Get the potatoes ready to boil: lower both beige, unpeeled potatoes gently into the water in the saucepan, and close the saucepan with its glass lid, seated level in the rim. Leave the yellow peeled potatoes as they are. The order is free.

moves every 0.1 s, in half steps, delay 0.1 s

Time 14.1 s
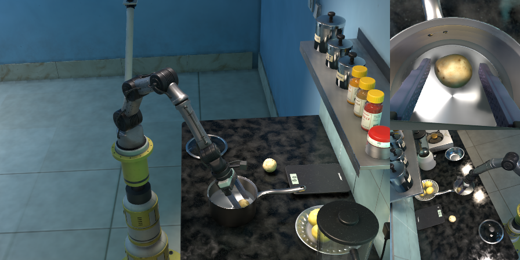C534 R535801571547587486472500404069e467695618

R502414504500492500500
R505402510502488501500
R510402525502484501500
R517412544500482500500
R528436568500482500500
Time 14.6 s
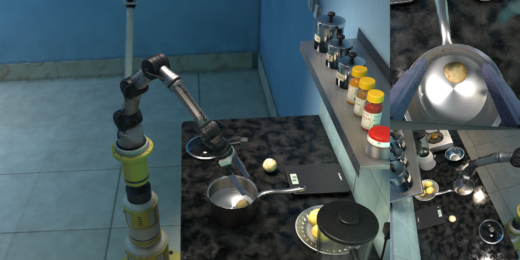C534 R536776575548587491482500402080e461685626

R536462585500482500500
R540494594502482501500
R540516597500482500500
R540534594501482498500
R539542588501482498500
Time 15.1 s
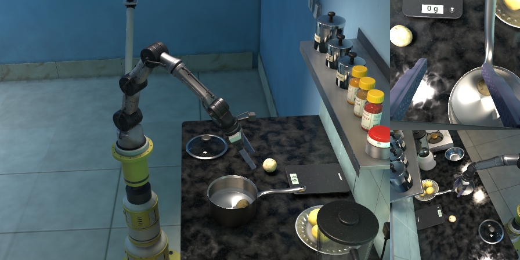C534 R546772600548588499499500400080e463682636

R535552586501482498500
R536556582501482498500
R533560575501482498500
R529560566499484497500
R524550548499488497500
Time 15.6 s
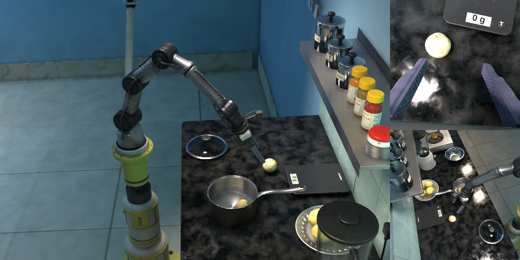C534 R556789624549587508517500401080e473688641

R518538528501490498500
R509522513
hold
hold
hold
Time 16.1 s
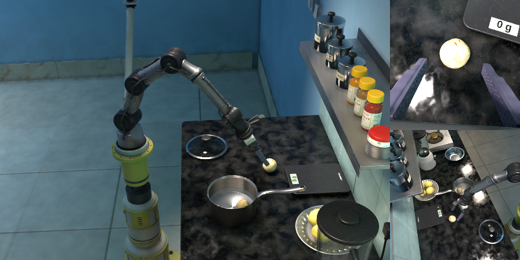C534 R558794628549587511521500402080e476691641

R506510502
R515524502
R523538505
R526546504
R524542503
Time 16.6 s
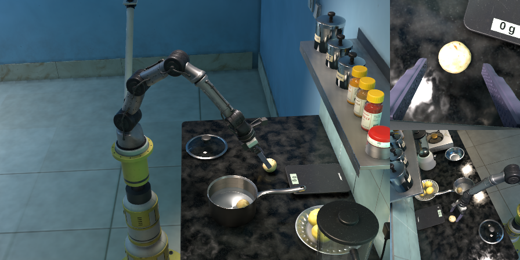C534 R562800629549587511521500402080e482697640

R521536504
R517528504
R512520503
R506510502
hold
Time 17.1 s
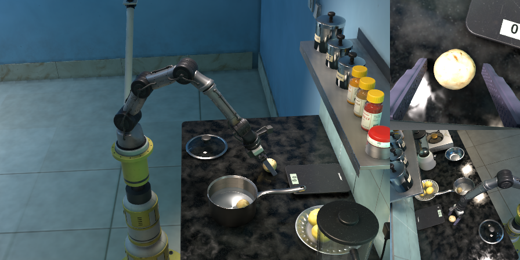C534 R566808630549587511521500402080e487702639

hold
hold
R500500500500500500460
R500500500500500500460
R500500500500500500460
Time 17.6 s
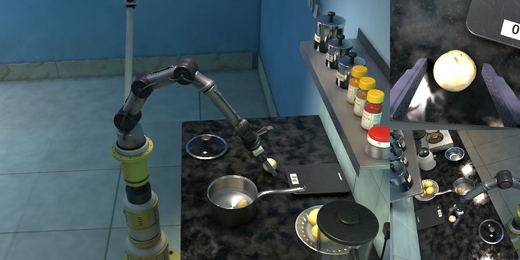C534 R566809630549586511521500402070e487702639

R500500500500500500460
R500500500500500500490
R500500500500500500490
R498490499500500500490
R498472499
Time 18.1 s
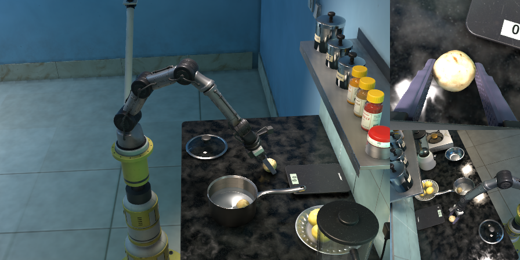C534 R566808630549587511521500402054e487702639

R491456487501504503500
R473446468501510506500
R457442452502514508500
R447446442501516510500
R441452436501518510500
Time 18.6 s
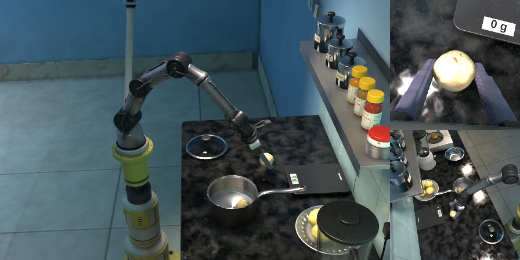C534 R558794620545589507511502401054e478691638

R440456434501518510500
R439458433501518510500
R437462432501518510500
R435464430499518509500
R435466430499518509500
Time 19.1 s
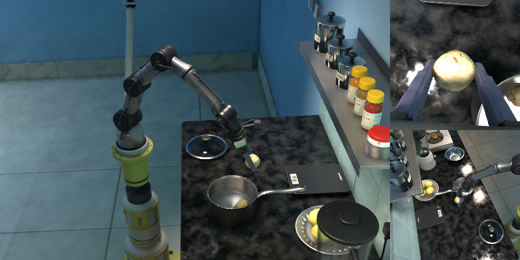C534 R541783600538593500494503400054e466684634

R436470429500518507500
R435476428500518507500
R436482429499516509500
R439492433497516508500
R449508446498514506500
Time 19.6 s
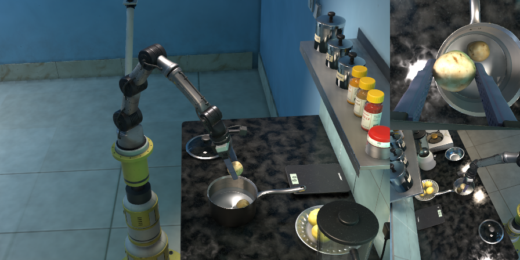C534 R525777582531595495479502402054e458682629

R468522465500510504500
R485524483498506503500
R496512495499504502500
hold
hold
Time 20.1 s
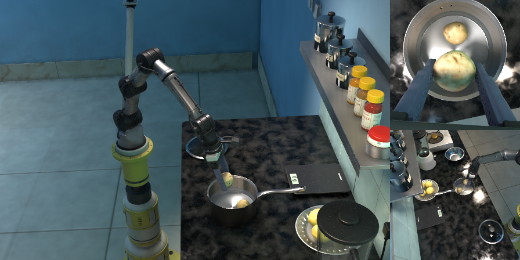C534 R519781575528596492471500404054e458683626

R500500500
R500510500
R500530500
R500552500
R500570500
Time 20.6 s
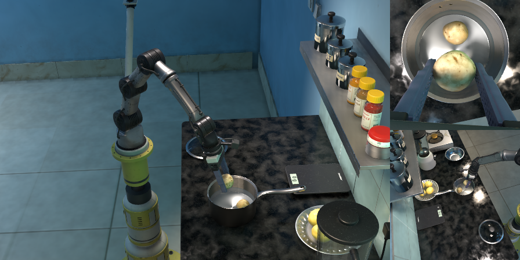C534 R519787575528596492472500404054e460685624

R500574500
R498562499
R500548500
R500536500
R500530500
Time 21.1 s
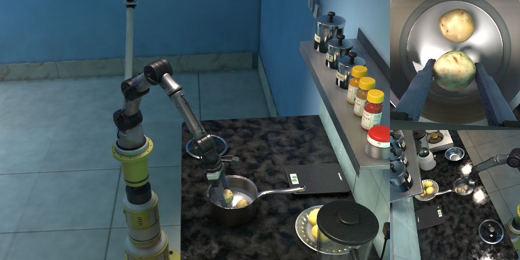C534 R519802575528596492472500404054e465692618

R500530500
R500522500
hold
R500502500
hold
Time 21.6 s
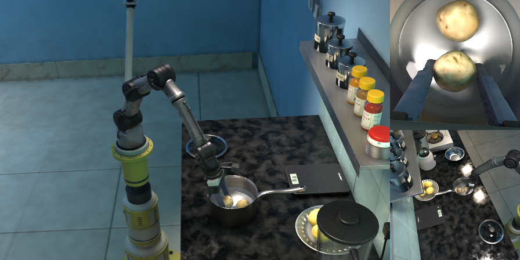C534 R519808575528596492472500404055e467694617

hold
R500500500500500500515
hold
hold
hold
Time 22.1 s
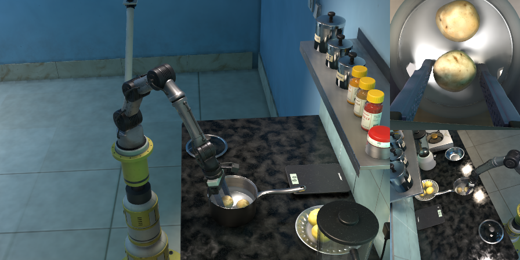C534 R519808575528596492472500404070e467694617

hold
hold
R500482500
R500462500
R500444500
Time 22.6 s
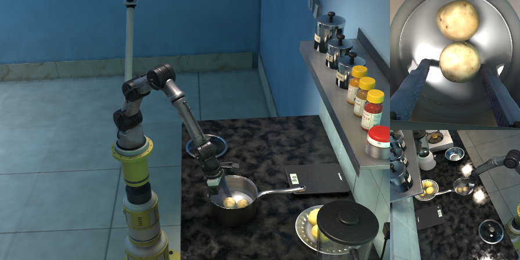C534 R519805575528596492472500404070e465692618

R499432502500498500510
R497418512500490500500
R495412527502482501500
R489422555503476499500
R482440576503474499500
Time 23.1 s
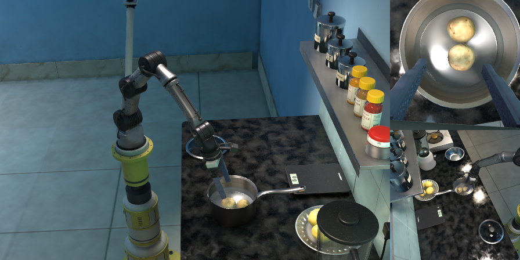C534 R517782582529596496484501401080e456682628

R478456590503472499500
R478470598504472498500
R478480602502474497500
R475488603502474497500
R476496601504472498500
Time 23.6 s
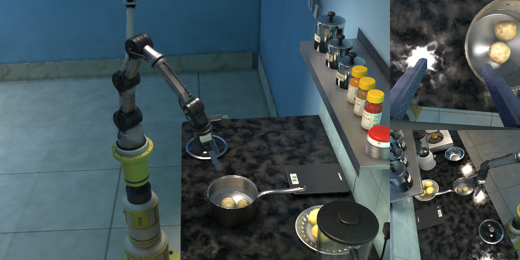C534 R511774606531595504507502400080e444674645

R478500602503472495500
R477504604503474495500
R477506604503474495500
R478510602503474495500
R479516600502474494500
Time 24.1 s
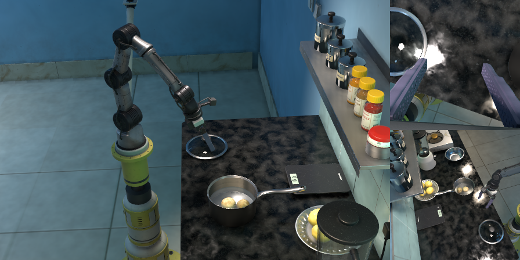C534 R504775634533593514532503405080e433672656

R481522601502472494500
R482526600502472494500
R484532592503476492500
R486536581504478493500e506504502
R492538557503482495500
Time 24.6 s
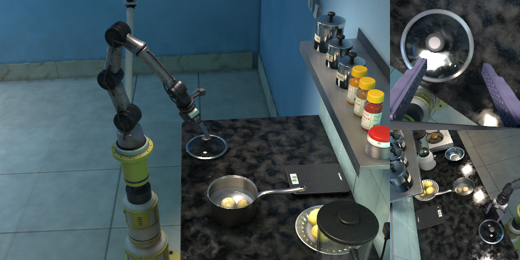C534 R498782661535591523554501416080e428673660

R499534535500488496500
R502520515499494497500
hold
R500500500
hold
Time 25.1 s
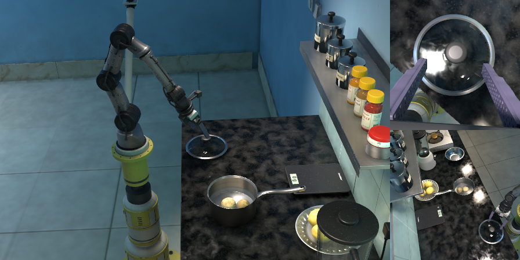C534 R498788668535590526561499421080e431674659

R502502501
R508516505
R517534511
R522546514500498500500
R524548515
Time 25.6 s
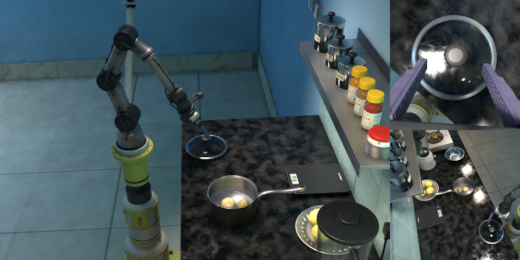C534 R500793669535590526561500421080e438678659

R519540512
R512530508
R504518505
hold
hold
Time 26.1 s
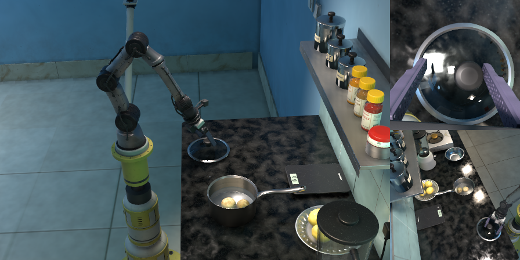C534 R504801671535590525561498421080e444683659

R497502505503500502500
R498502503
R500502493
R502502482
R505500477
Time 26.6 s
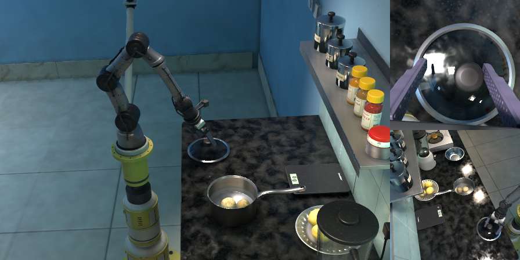C534 R505801669535590526561500421080e445683658

R505500477
R505500484
hold
hold
hold
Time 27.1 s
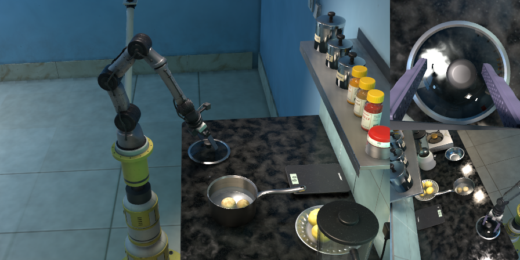C534 R506802666534590527561500421080e446683656

R502498489
R503498481
R501500487
hold
hold
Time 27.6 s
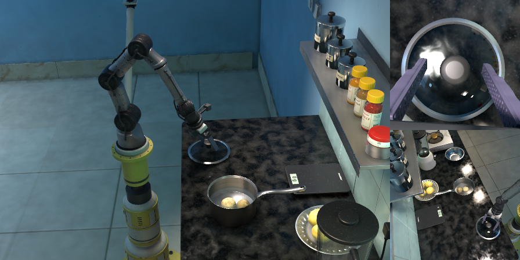C534 R506801664534590527561500421080e447683655

hold
R500500500500500500460
R500500500500500500460
R500500500500500500460
hold
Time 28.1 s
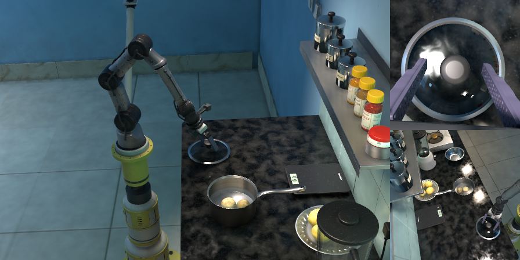C534 R506801664534590527561500421080e447683655

hold
R500500500500500500460
R500500500500500500460
R500500500500500500460
hold
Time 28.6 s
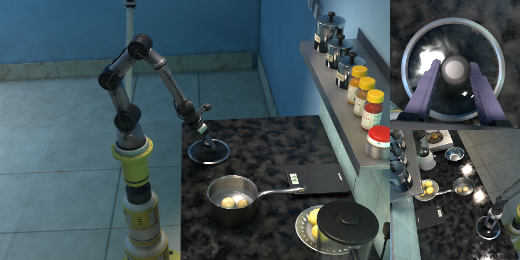C534 R506801664534590527561500421040e447683655

hold
R500490500
R501470498
R505444489500504500500
R507426471500508500500
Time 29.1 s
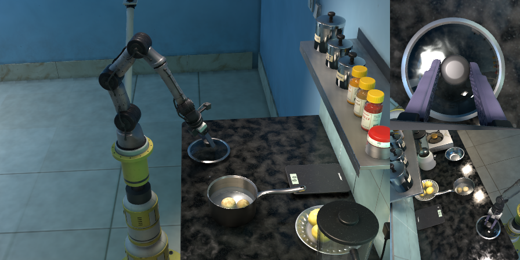C534 R506797663534590527561500421040e444679656

R511420450501514498500
R516426427501522498500
R516440411500528500500
R520452401498530499500
R520462397498530499500
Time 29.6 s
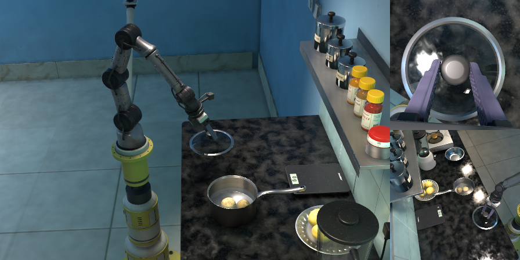C534 R510778645539590520545501411040e437673655

R520466394500532500500
R521472392500534500500
R522476391498534499500
R522480391498532499500
R522484391498532499500
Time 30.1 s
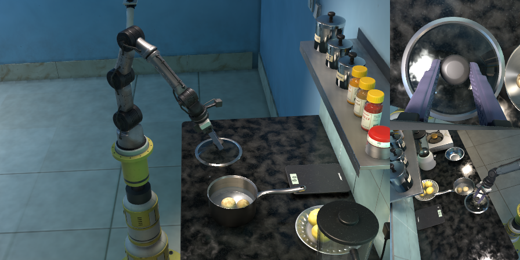C534 R517770613543590506513501401040e442673647

R519486391498534499500
R519488391498534499500
R518492393500532500500
R518496398500530500500
R515498413498526499500
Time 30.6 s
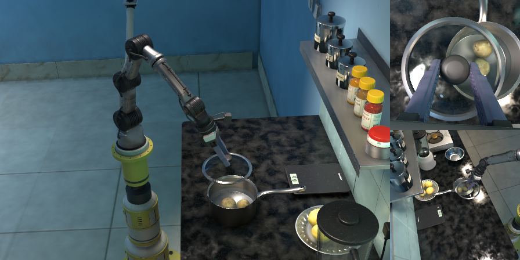C534 R522768586543590494485501401040e451678634

R513500435498520499500
R509502460498512499500
hold
R499498497
R500498500500500500500
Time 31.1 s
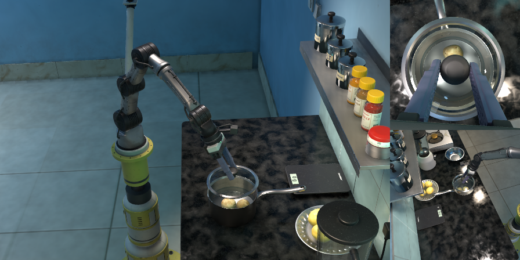C534 R525769574542590488472500404040e454680629

hold
hold
R499518502
R496538502
R496542502
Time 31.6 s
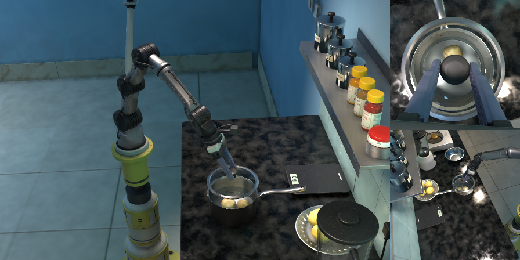C534 R525772574542590488472500404040e455681628

R498534499
R500526500
R500520500
hold
hold
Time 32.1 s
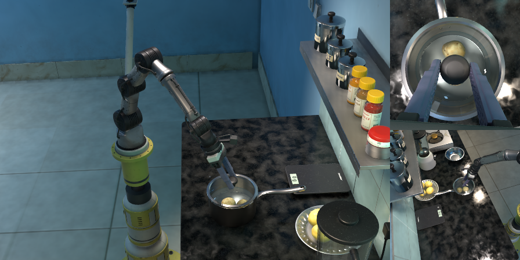C534 R525780574542590488472500404040e457683626

hold
R499500502500500500540
hold
R499502502
hold
